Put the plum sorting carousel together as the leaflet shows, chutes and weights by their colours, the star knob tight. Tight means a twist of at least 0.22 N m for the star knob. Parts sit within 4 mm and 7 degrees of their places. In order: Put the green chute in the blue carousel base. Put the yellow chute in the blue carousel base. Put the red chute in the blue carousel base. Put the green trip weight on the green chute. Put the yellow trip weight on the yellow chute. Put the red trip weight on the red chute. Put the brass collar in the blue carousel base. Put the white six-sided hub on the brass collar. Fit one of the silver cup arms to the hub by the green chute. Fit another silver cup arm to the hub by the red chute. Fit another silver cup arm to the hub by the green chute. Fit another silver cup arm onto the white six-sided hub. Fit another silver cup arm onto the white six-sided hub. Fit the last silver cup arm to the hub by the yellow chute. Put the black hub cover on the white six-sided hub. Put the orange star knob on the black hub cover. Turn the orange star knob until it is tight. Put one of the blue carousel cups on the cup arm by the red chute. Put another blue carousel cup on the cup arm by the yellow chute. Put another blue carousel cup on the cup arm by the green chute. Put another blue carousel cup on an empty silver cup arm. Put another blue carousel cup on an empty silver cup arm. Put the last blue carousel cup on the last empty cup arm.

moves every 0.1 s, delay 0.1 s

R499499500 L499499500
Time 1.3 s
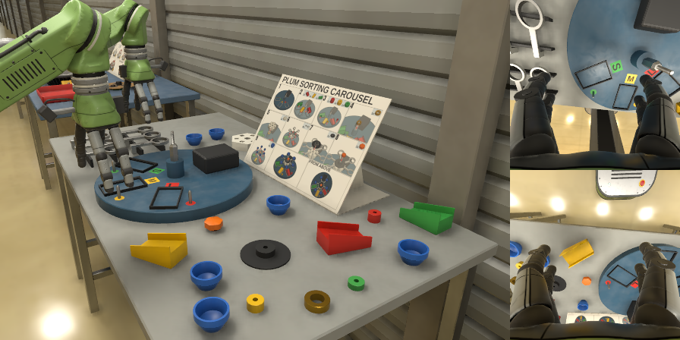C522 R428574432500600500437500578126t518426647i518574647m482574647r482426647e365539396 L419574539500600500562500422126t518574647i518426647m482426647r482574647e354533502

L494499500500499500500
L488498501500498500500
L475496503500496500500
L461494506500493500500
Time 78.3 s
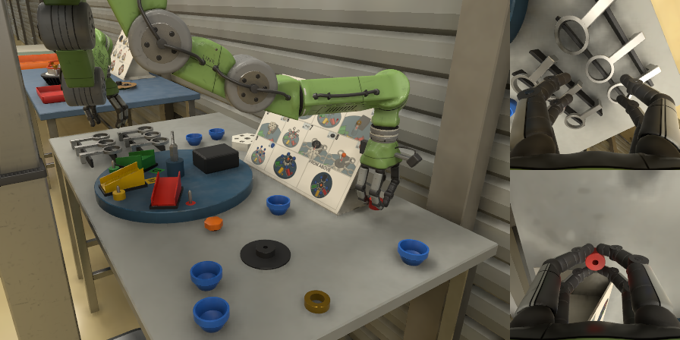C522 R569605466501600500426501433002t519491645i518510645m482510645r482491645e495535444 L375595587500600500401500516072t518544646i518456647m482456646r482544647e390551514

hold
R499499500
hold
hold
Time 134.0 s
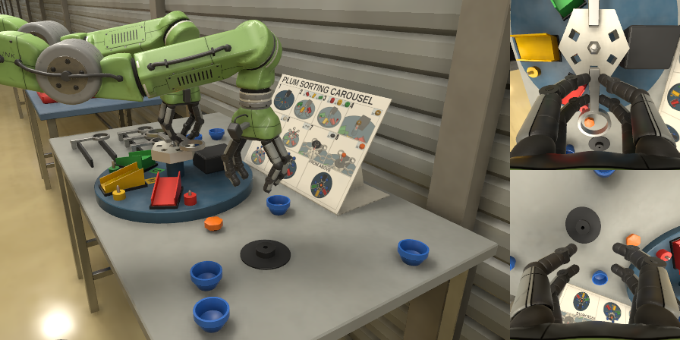C522 R499582440500600500410500543051t519467647i518534647m482534646r482466647e423526425 L452580504494599509586500551009t518512646i518486646m482487646r482512646e378523498

L497511500
L498515500i500530483r500474486
L498517500
L498516501
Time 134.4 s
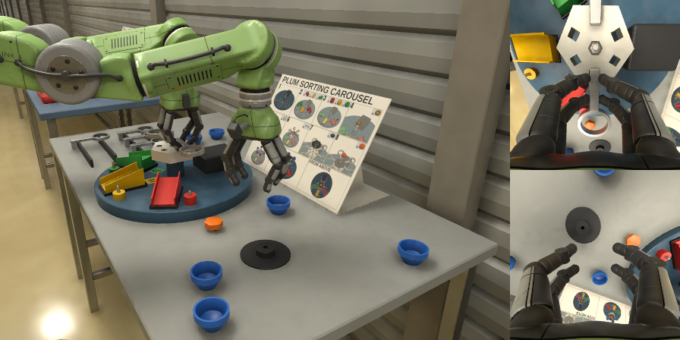C522 R499582440500600500410500543051t519467647i518534647m482534646r482466647e423526425 L451585504494599510586500551009t518512646i518486646m482487646r482512646e377526498

L498509501
hold
hold
hold
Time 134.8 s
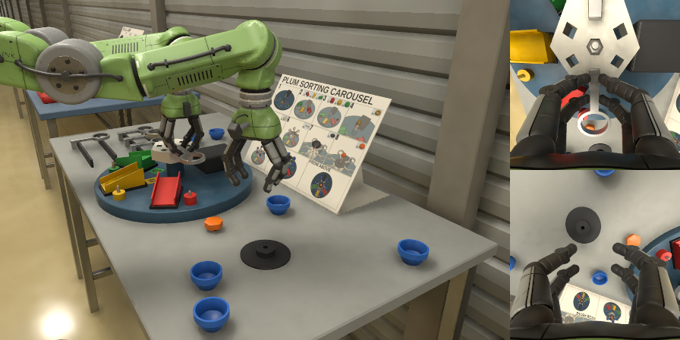C522 R499582440500600500410500543051t519467647i518534647m482534646r482466647e423526425 L451588504494599510586500551009t518512646i518486646m482487646r482512646e377526498

Lt500484492i500524488m500522489r500479490
L498500501t500494498i500509497m500508497r500492497
Lt500501500i500499500m500499500r500501500
Lt500501500i500499500m500499500r500501500
Lt500502500i500499500m500499500r500502500
Lt500502500i500498500m500498500r500502500
Lt500507500i500494500m500495500r500505500
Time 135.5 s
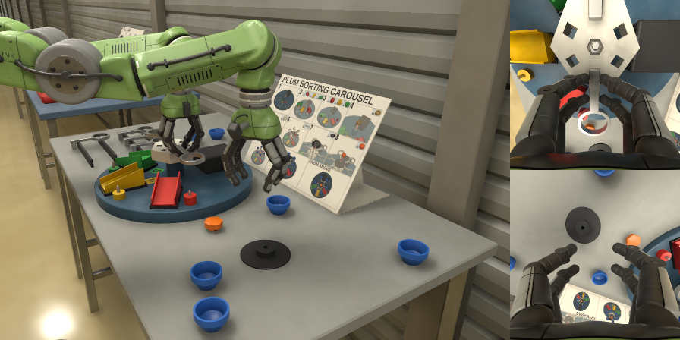C522 R499582440500600500410500543051t519467647i518534647m482534646r482466647e423526425 L451588504494599510586500551014t518514646i518484646m482484646r482515646e377526498

Lt500511500i500490500m500491500r500508500
Lt500512500i500489500m500494500
Lt500510500i500490500m500496500
Lt500509500i500490500m500497500r500504500
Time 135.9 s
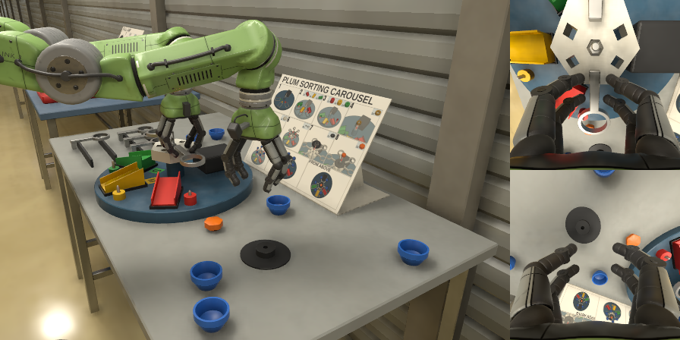C522 R499582441500600500410500543051t519467647i518534647m482534646r482466647e423526425 L451588504494599510586500551035t518526646i518475646m482477647r482523646e377526498

L498499500t500512500i500486500m500492500r500509500
L498495500t500517499i500481500m500487500r500514500
L497488501500499500500t500512500i500481500m500488500r500513500
L493478506500497500500t500502500i500494500r500508500
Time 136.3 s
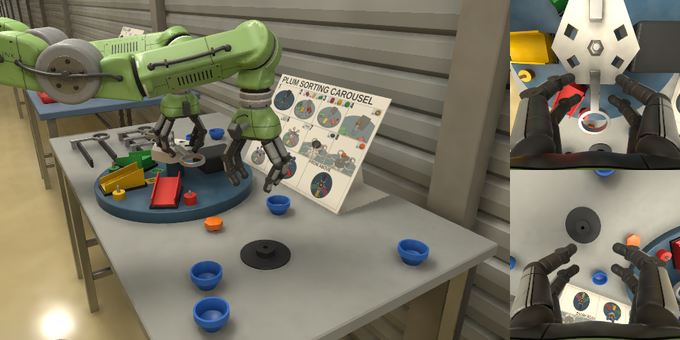C522 R499582440500600500410500543051t519467647i518534647m482534646r482466647e423526425 L451586504494599510586500552070t518542646i518456646m482466647r482534646e377526498

L481468515500492500500t500496501i500504500
L469467526500487499500i500508501
L457479536499482499500
L450495542499479500500
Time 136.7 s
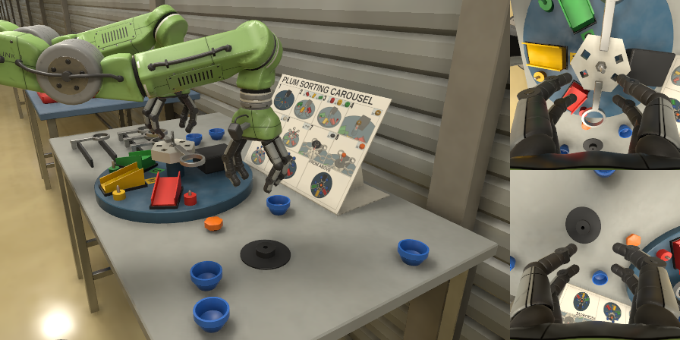C522 R499582440500600500410500543051t519467647i518534647m482534646r482466647e423526425 L440575513495600508576499565062t518538646i518460647m482463647r482538646e367526502

L447507544499478500500
L447512544499477500500i500501500
L447515544499477501500
L448515544500477501500
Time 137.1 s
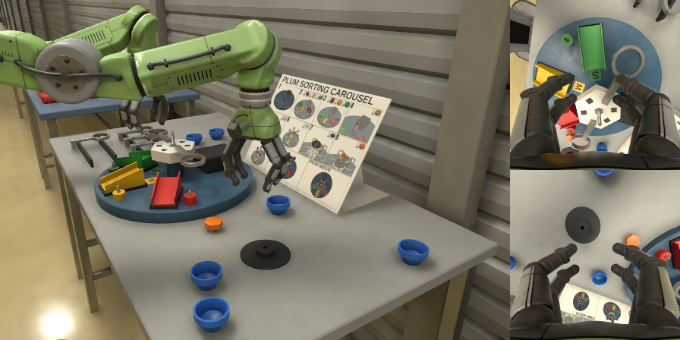C522 R499582441500600500410500543051t519467647i518534647m482534646r482466647e423526425 L419579531494600504551499586061t518538646i518462647m482463647r482538646e350533507

L448515544500477501500
L447515544500477501500
L447516544500477501500
L447516545500477501500
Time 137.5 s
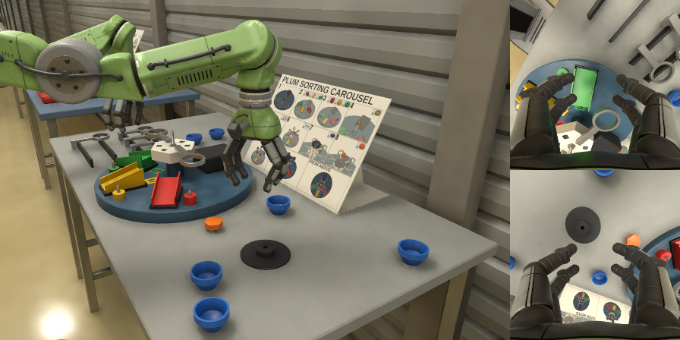C522 R499582441500600500410500543051t519467647i518534647m482534646r482466647e423526425 L398585549493600501521500598060t518538646i518462647m482463647r482538646e338538508

L448516544500477502500
L448516544500478502500
L447516544501478502500
L447515544501477502500
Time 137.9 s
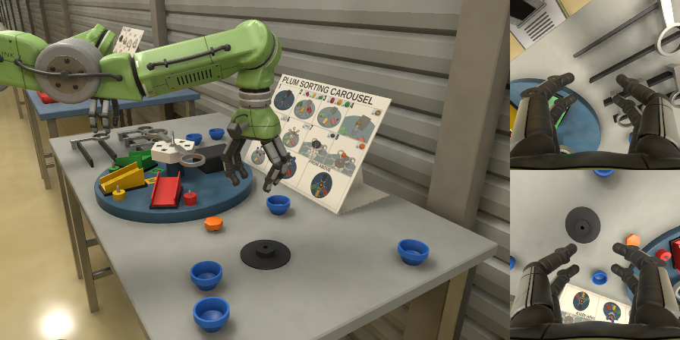C522 R499582441500600500410500543051t519467647i518534647m482534646r482466647e423526425 L377592567492600498490501599060t518538646i518462647m482463647r482538646e332541511

L448515544501477502500
L449515543500478502500
L450514541501479502500
L456512536501481502500
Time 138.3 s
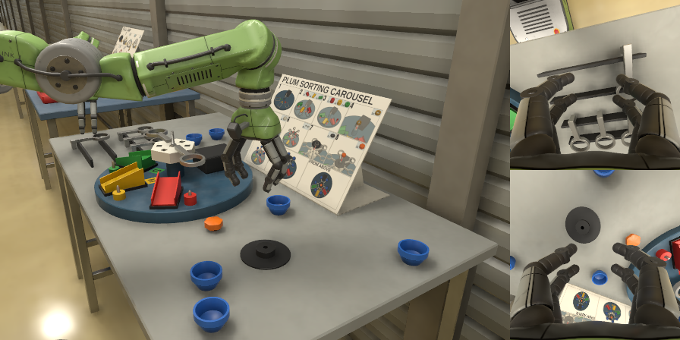C522 R499582441500600500410500543051t519467647i518534647m482534646r482466647e423526425 L356598584491599494459501591060t518538646i518462647m482463647r482538646e330543518

L468509526501486502500
L481505516501492501500
L491502506
L497500501
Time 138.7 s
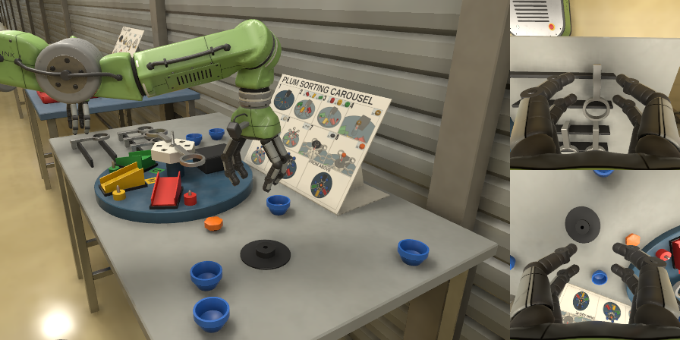C522 R499582441500600500410500543051t519467647i518534647m482534646r482466647e423526425 L347601592491599493447501585060t518538646i518462647m482463647r482538646e329543523

hold
hold
hold
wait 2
L500500499
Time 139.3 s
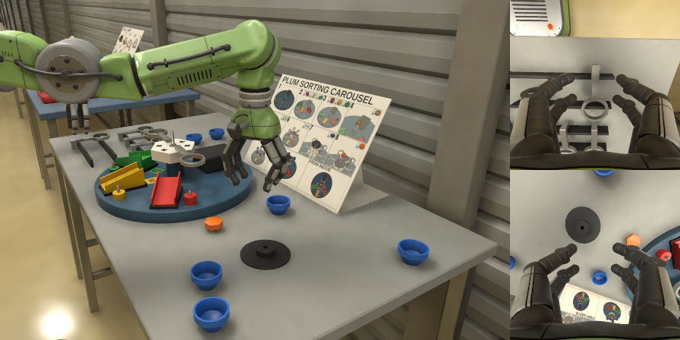C522 R499582441500600500410500543051t519467647i518534647m482534646r482466647e423526425 L347601592490599494447500585060t518538646i518462647m482463647r482538646e329543523

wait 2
L499499499
hold
L499500499500499500500t500498500i500502500m500502500r500498500
L499505500t500493500i500507500m500507500r500493500
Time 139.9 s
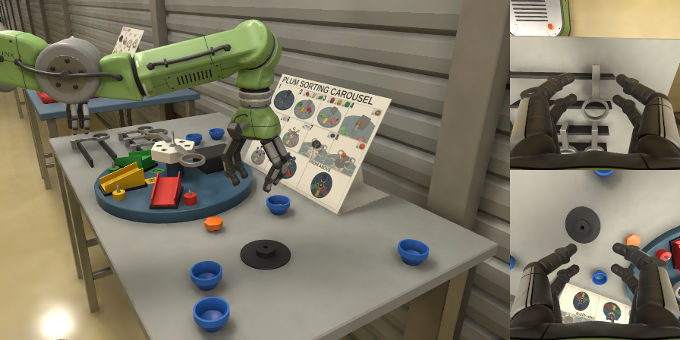C522 R499582441500600500410500543051t519467647i518534647m482534646r482466647e423526425 L347601592490599494447500585060t518538646i518462647m482463647r482538646e329543522

L499512501t500488500i500512500m500512500r500488500
L498517501t500488500i500512500m500512500r500488500
L499520499t500488500i500512500m500512500r500488500
L499516499t500488500i500513500m500512500r500488500
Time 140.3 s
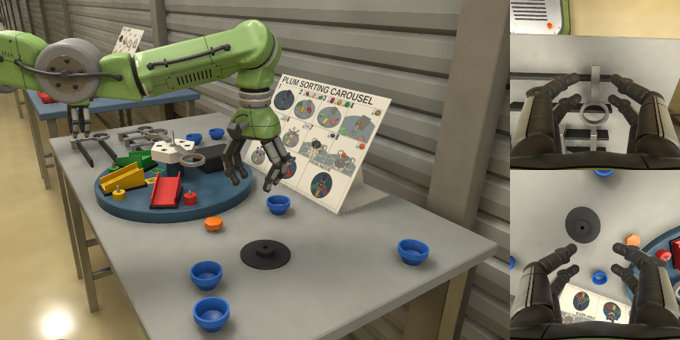C522 R499582441500600500410500543051t519467647i518534647m482534646r482466647e423526425 L347607592490599493447500585037t518526647i518473647m482474647r482526646e329545523

L500510499t500488500i500513500m500512500r500488500
Lt500496499i500505499m500504499r500496499
Lt500488495i500519492m500518493r500482493
Lt500499500i500501500m500504500r500497500
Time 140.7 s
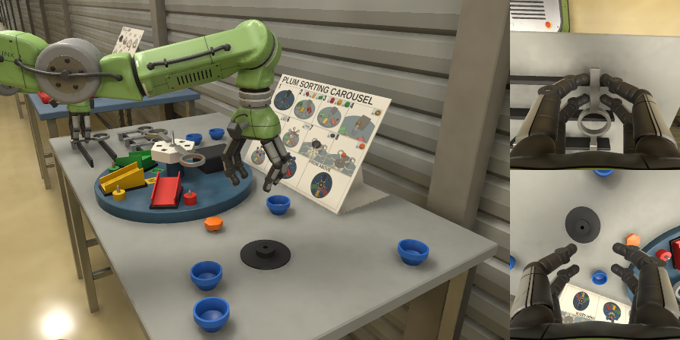C522 R499582441500600500410500543051t519467647i518534647m482534646r482466647e423526425 L347611592490599494447500585015t518515646i518484647m482484646r482516646e329546523

Lt500498500i500505499m500504499r500496499
L499496500t500484493i500523489m500522489r500478489
L499491500t500472483i500540473m500539474r500461474
Re501501500 L499484499t500468480i500543469m500542469r500457469e500492500
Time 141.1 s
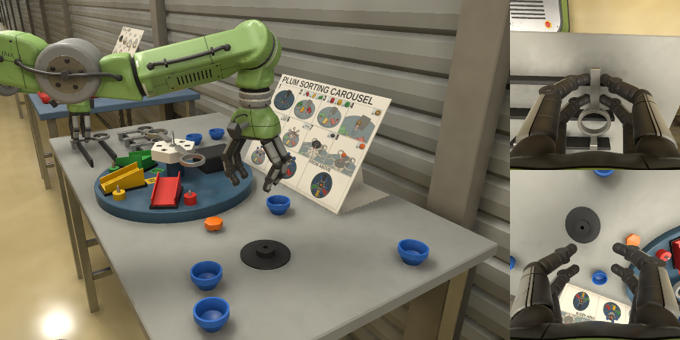C522 R499582441500600500410500543051t519467647i518534647m482534646r482466647e423526425 L347610592490599494447500585010t518513646i518487646m482487645r482513645e329546523

Re501497500 L499478499500499500500i500543469m500542469e500494500
L499476500i500543469m500543469
L499480500i500543468
L500488499t500470480
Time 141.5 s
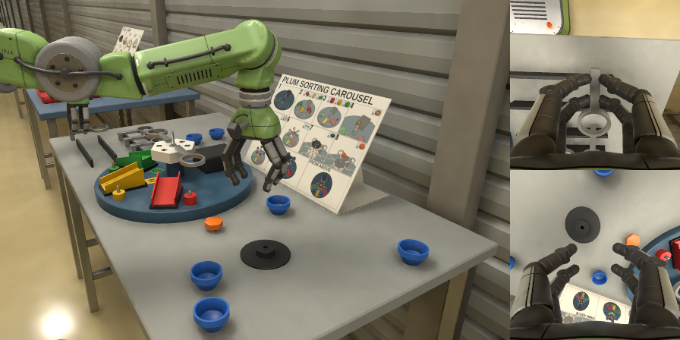C522 R499582441500600500410500543051t519467647i518534647m482534646r482466647e423526425 L347601592491599494446500584009t518512645i518487645m482487645r482512645e329543523

L500495499
hold
hold
L503498495499506499500
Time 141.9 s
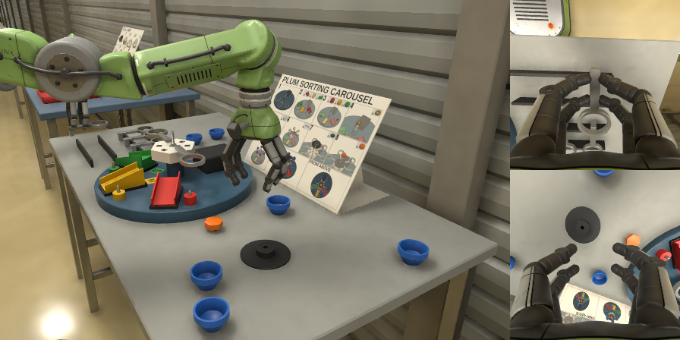C522 R499582441500600500410500543051t519467647i518534647m482534646r482466647e423526425 L347599592490599494446500584009t518512645i518487645m482487645r482512645e329543523

R499499499 L509496489499514498500
L519492480499526497500
L527489473498536496500
L533488467497544495500
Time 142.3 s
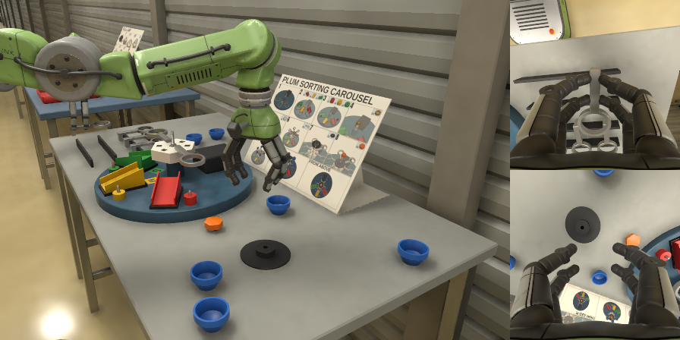C522 R499582441500600500410500543051t519467647i518534647m482534646r482466647e423526425 L353597587492600495470502595009t518512645i518487645m482487645r482512645e329542518

L536487464497548495500
L537487464498549495500
L537487464498549494500
L536487464498549494500
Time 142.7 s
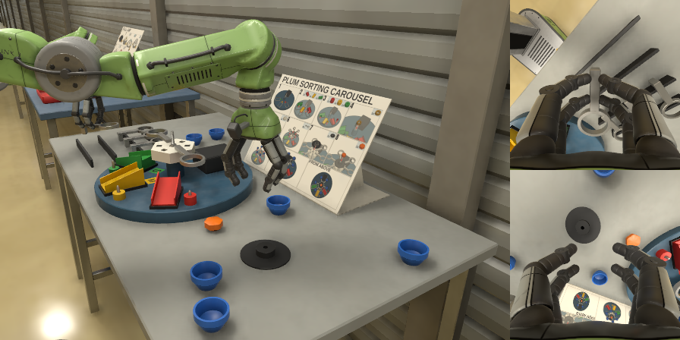C522 R499582441500600500410500543051t519467647i518534647m482534646r482466647e423526425 L368592572495600497537505593009t518512645i518487645m482487645r482512645e329540510

L536487465499549495500
L537487465499550495500
L537487464499549495500
L537487464500550495500
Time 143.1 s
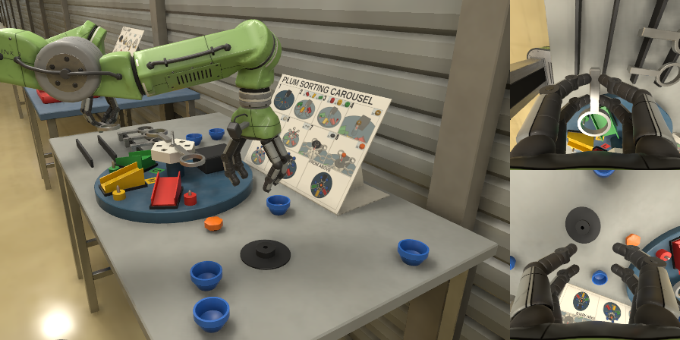C522 R499582441500600500410500543051t519467647i518534647m482534646r482466647e423526425 L384587558499600497589502545009t518512645i518487645m482487645r482512645e330537506

L536487464501549495500
L536487464501549495500
L536487464502549496500
L537487465502550496500
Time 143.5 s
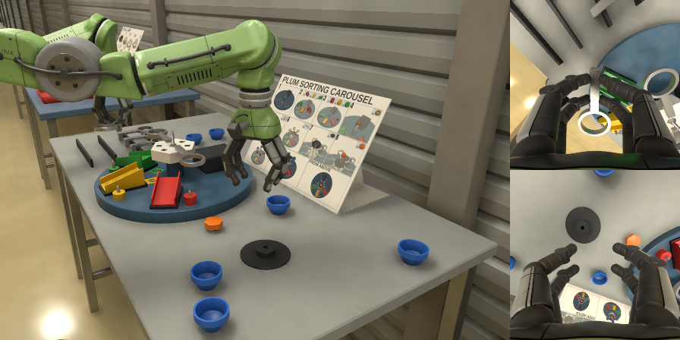C522 R499582441500600500410500543051t519467647i518534647m482534646r482466647e423526425 L399582543503600498597496477009t518512645i518487645m482487645r482512645e333534505

L537487465503550496500
L537492464503549496500
L537497465504549496500
L534502467504546496500
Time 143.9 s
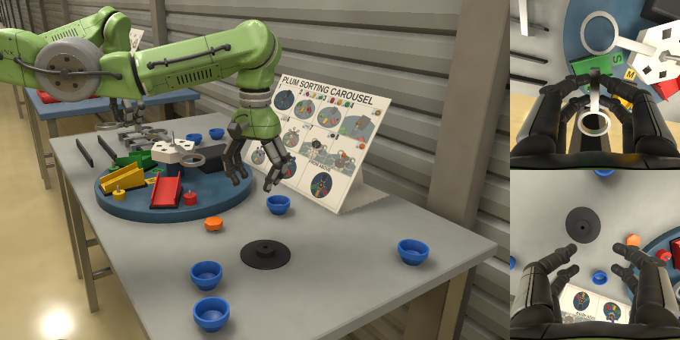C522 R499582441500600500410500543051t519467647i518534647m482534646r482466647e423526425 L415578528507600500558496419009t518512645i518487645m482487645r482512645e340531504

L531503469503542496500
L523503477502532497500
L514502486502520498500
L506501494501509499500
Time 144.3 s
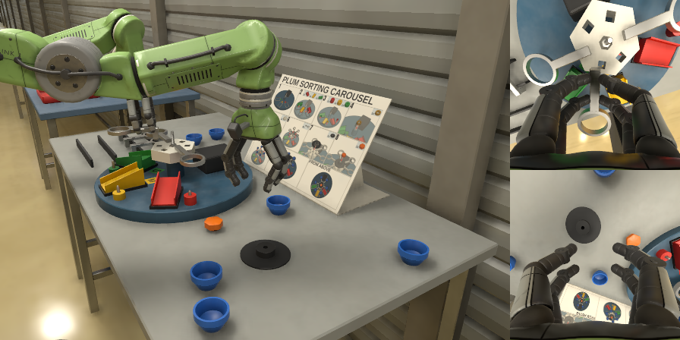C522 R499582440500600500410500543051t519467647i518534647m482534646r482466647e423526425 L427580517510599500508499400009t518512645i518487645m482487645r482512645e346530502

L501499499500503499500
hold
L498499501
hold
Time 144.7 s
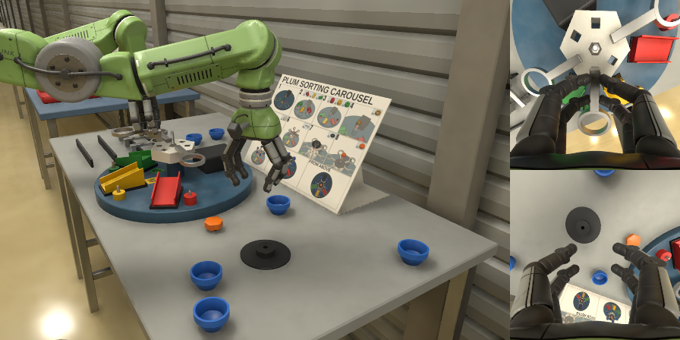C522 R499582440500600500410500543051t519467647i518534647m482534646r482466647e423526425 L428580516511599500503500400009t518512645i518487645m482487645r482512645e346530502

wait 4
Lt500471482i500544468m500543468
L498499501
hold
hold
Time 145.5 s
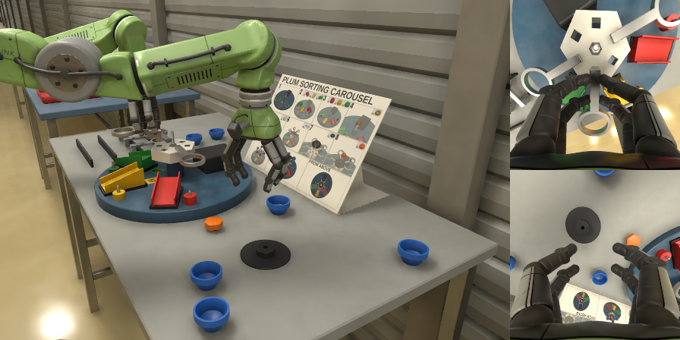C522 R499582440500600500410500543051t519467647i518534647m482534646r482466647e423526425 L428580516511599500503500400009t518512645i518487645m482487645r482512645e346530502

hold
L498504500
L498508500500501500500
L498513500
L498515500
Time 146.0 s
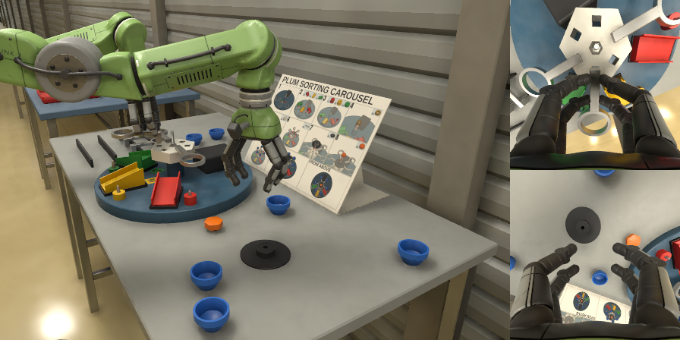C522 R499582440500600500410500543051t519467647i518534647m482534646r482466647e423526425 L428582516511599500502500400009t518512645i518487645m482487645r482512645e345531502

L498516500
L499514500
L499508500
hold
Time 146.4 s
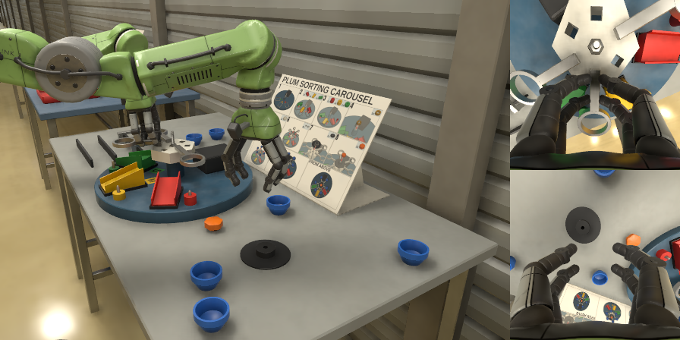C522 R499582440500600500410500543051t519467647i518534647m482534646r482466647e423526425 L428589516511599500502500400009t518512645i518487645m482488645r482512645e345533502

hold
hold
Lt500484492i500525487m500525487r500476488
Lt500501500i500501500m500501500r500499500
Li500499500m500499500r500501500
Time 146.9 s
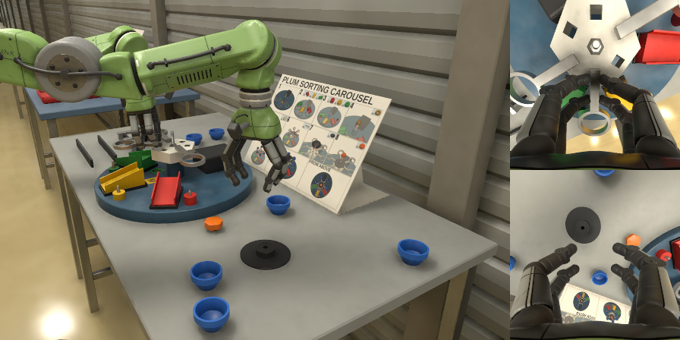C522 R499582440500600500410500543051t519467647i518534647m482534646r482466647e423526425 L428589516511599500502500400009t518513645i518487645m482487645r482513645e345533502

Lt500501500i500498500m500499500r500501500
Lt500501499i500498500m500499499r500501499
Lt500502499i500498500m500498499r500501499
Lt500508501i500491501m500492500r500507500
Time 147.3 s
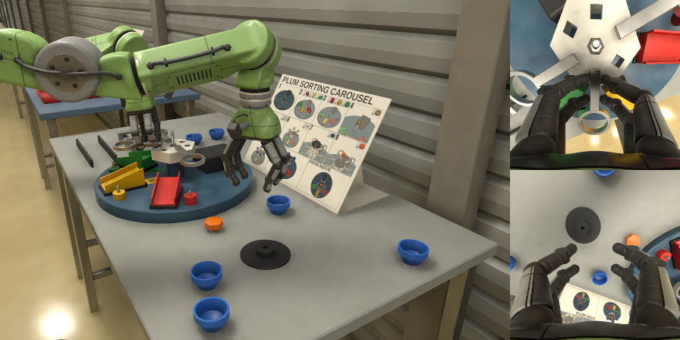C522 R499582440500600500410500543051t519467647i518534647m482534646r482466647e423526425 L428589516511599500502500400014t518515645i518485645m482485645r482516645e345533502

Lt500508501i500489501m500492501r500508501
Li500488501
Lt500503501i500490501m500497501
Lt500502502i500493502
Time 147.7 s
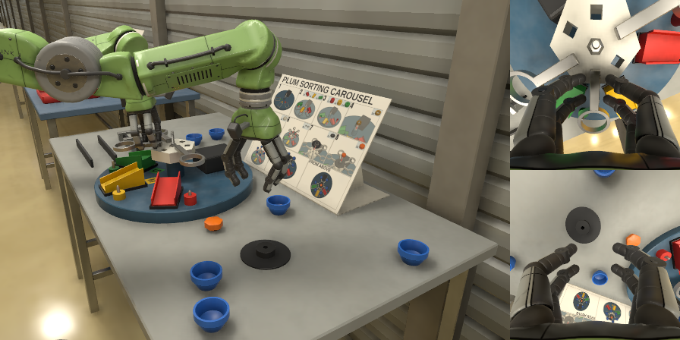C522 R499582440500600500410500543051t519467647i518534647m482534646r482466647e423526425 L428589516511599500502500400031t518523646i518476646m482477646r482523646e345533502

L498496501500499500500t500508501i500488501m500493500r500507500
L498489503500497500500t500515500i500483500m500488500r500512500
L497484507499489500500t500516499i500482499m500486500r500513500
L493485514497476501500t500508500i500494500
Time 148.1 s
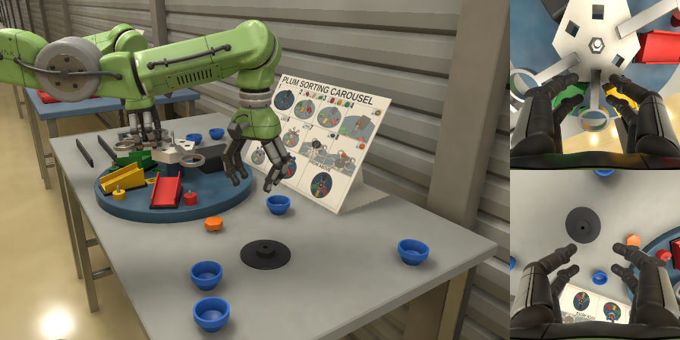C522 R499582440500600500410500543051t519467647i518534647m482534646r482466647e423526425 L428586517511599501506500400055t518534647i518462647m482469646r482531646e345532503

L490490522495464502500i500502500
L488495527495455503500t500499500
L487498530495451504500t500499500i500504500
L488499530496450504500
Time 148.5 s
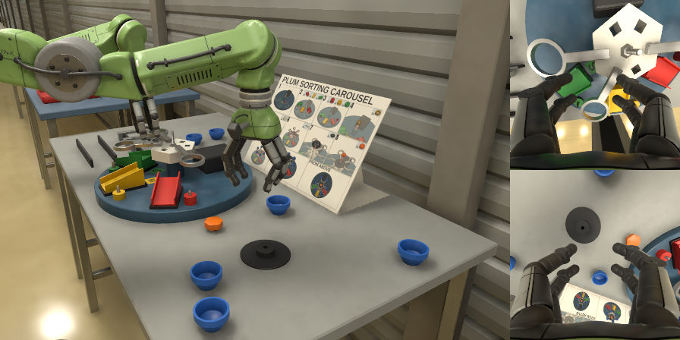C522 R499582440500600500410500543051t519467647i518534647m482534646r482466647e423526425 L424582526508600499556495417062t518539647i518460646m482462646r482537646e345532506

L487500530496449504500
L487500530497449504500
L487500530498449504500
L487499530498450504500
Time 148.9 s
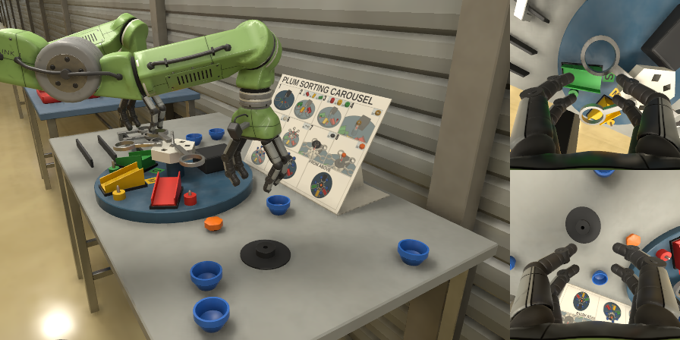C522 R499582441500600500410500543051t519467647i518534647m482534646r482466647e423526425 L419583539504600498597496477060t518538647i518462646m482462646r482537646e347533510

L487500530499450504500
L487501530499450504500
L488504530500450505500
L488510530500450505500
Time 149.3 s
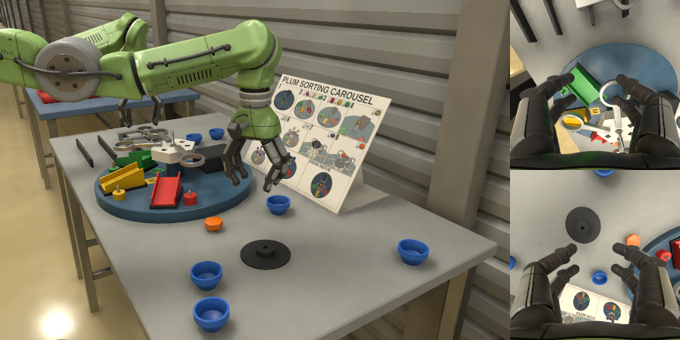C522 R499582441500600500410500543051t519467647i518534647m482534646r482466647e423526425 L414583551500600496588502547060t518538647i518462647m482462646r482537646e349534515

L488516529501450505500
L487519530501449505500
L487520530502449505500
L487521530503449505500
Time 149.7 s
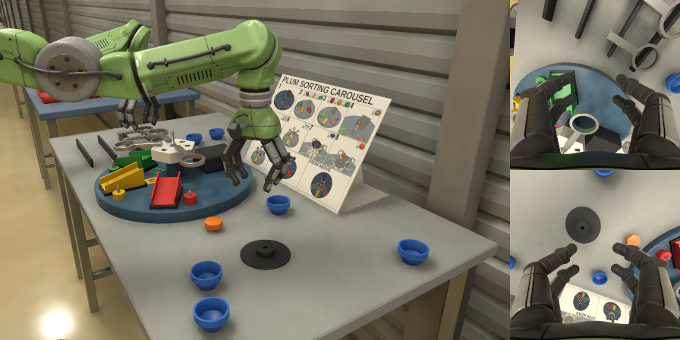C522 R499582441500600500410500543051t519467647i518534647m482534646r482466647e423526425 L409590564495600495534507594060t518538647i518462647m482462646r482537646e351538521

L487521528503451505500
L487520527503453505500
L489517524504460504500
L493511516503472503500
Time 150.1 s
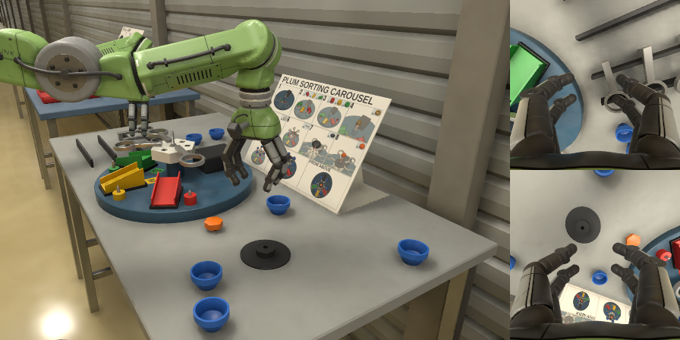C522 R499582441500600500410500543051t519467647i518534647m482534646r482466647e423526425 L404599576491599493466503594060t518538647i518462647m482462646r482537646e352539528

L495506509502484502500
L498501503501493501500
hold
Le500494500
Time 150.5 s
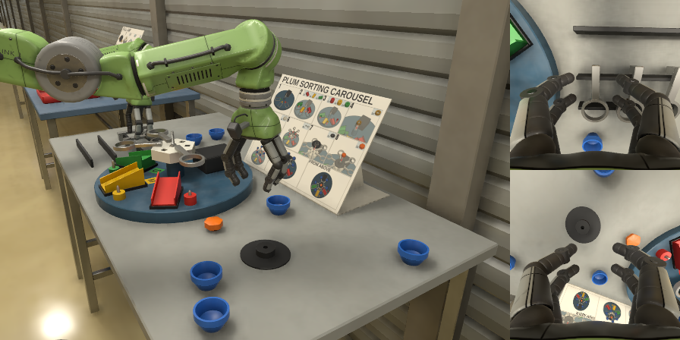C522 R499582441500600500410500543051t519467647i518534647m482534646r482466647e423526425 L402601579490599493447500585060t518538647i518462647m482462646r482537646e353539529

hold
hold
hold
hold
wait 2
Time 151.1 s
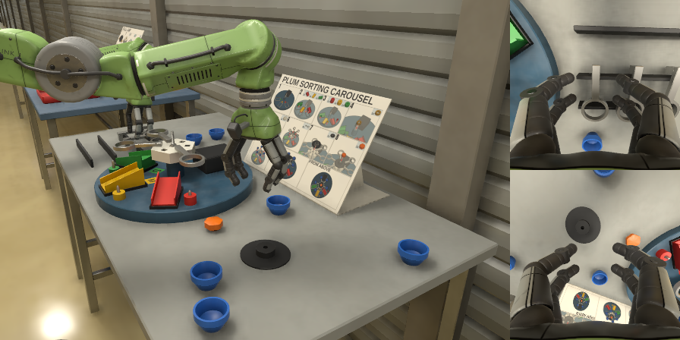C522 R499582441500600500410500543051t519467647i518534647m482534646r482466647e423526425 L403601579490599494447500585060t518538647i518462647m482462646r482537646e353539529

hold
L499500499
hold
L499499499
hold
L499502500t500495500i500505500m500505500r500495500
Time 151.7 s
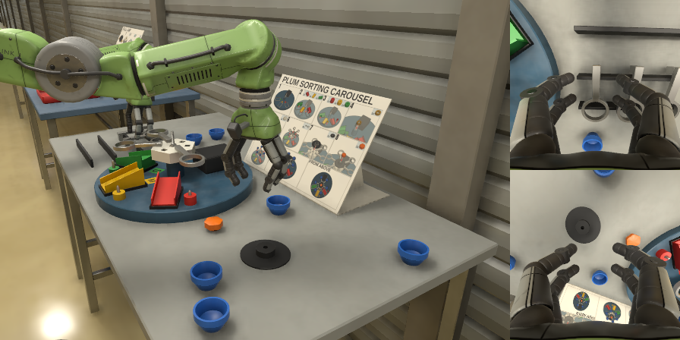C522 R499582441500600500410500543051t519467647i518534647m482534646r482466647e423526425 L403601579490599494447500585060t518538647i518462647m482462646r482537646e353539529

L498509500t500489500i500511500m500511500r500490500
L497515501t500488500i500512500m500512500r500488500
L498519501t500488500i500512500m500512500r500489500
L499518500t500488500i500512500m500512500r500489500
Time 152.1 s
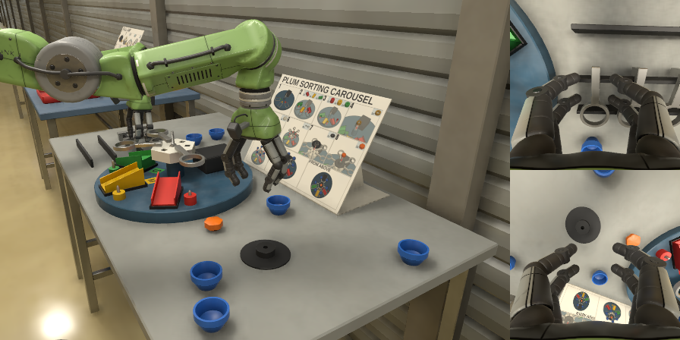C522 R499582441500600500410500543051t519467647i518534647m482534646r482466647e423526425 L402607579490599493447500585036t518526647i518473647m482473646r482526646e353540530

L499512499t500488500i500512500m500512500r500489500
L499505500501500499500t500489500i500512500m500512500r500489500
Lt500495500i500505500m500505500r500491500
Lt500496500i500505500m500505500r500496500
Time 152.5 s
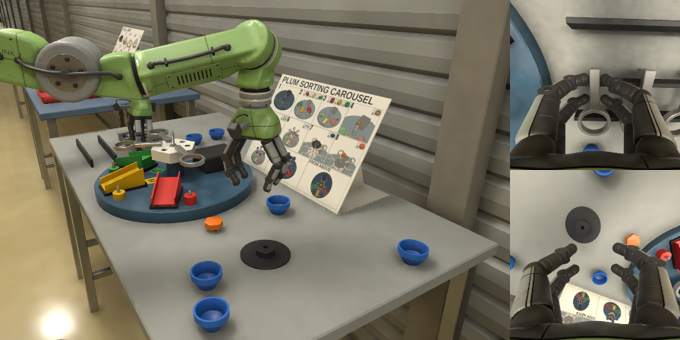C522 R499582441500600500410500543051t519467647i518534647m482534646r482466647e423526425 L402610579490599494447500585013t518514647i518484647m482485647r482515647e353541529

Lt500495498i500507497m500506498r500495498
L499498499t500485493i500522490m500521490r500481491
L499494499t500477487i500533481m500532481r500470482
L499487500t500478488i500531483m500530483r500472484
L499479500t500479489m500529484r500473485
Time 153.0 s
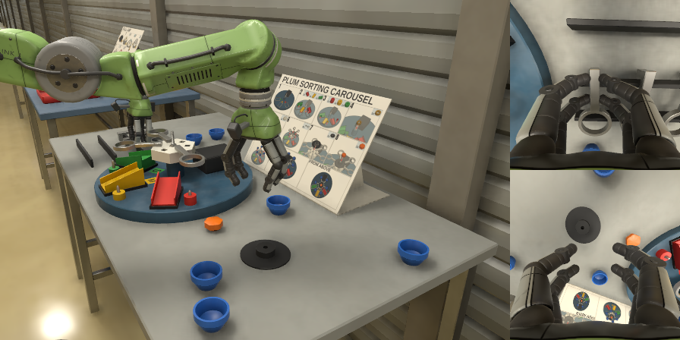C522 R499582441500600500410500543051t519467647i518534647m482534646r482466647e423526425 L402609579490599494447500585010t518512646i518486646m482487646r482513645e353540529

L499476500t500478488i500533481m500531482r500471484
L499477500i500534481m500532482r500470483
L499484500
L499492499
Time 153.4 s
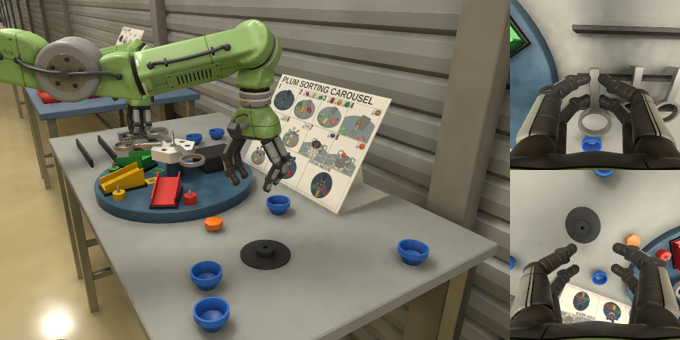C522 R499582441500600500410500543051t519467647i518534647m482534646r482466647e423526425 L402600579491599494447500585009t518511646i518486646m482487646r482513645e352539529

hold
hold
hold
L505494495500501500500
